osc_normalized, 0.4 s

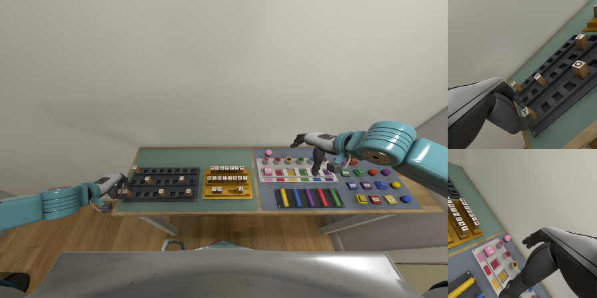R 399 -272 202, 0 -1 -100, 96 30 0, 96, tips 15 -12 123, 21 106 124, 4 106 125. L 339 391 54, 0 0 -100, -100 -1 0, 11, tips 16 -29 124, 15 -65 126, 6 -44 74. Base. Head 0 53. Camera 115 0 625, 61 0 -80, 0 -100 0

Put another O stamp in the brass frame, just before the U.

[0.000, 0.000, 0.000, 0.000, 0.000, 0.000, -1.00, 0.000, 0.000, 0.000, 0.000, 0.000, 0.000, 0.000, 0.000, 0.000, 0.000, -0.003, -0.011, 0.000, 0.000, 0.000, 0.94, -0.001, -0.028, 0.000, 0.007, 0.035, 0.000, 0.000, 0.000, 0.000, 0.000, 0.000, 0.000, 0.000, 0.000]
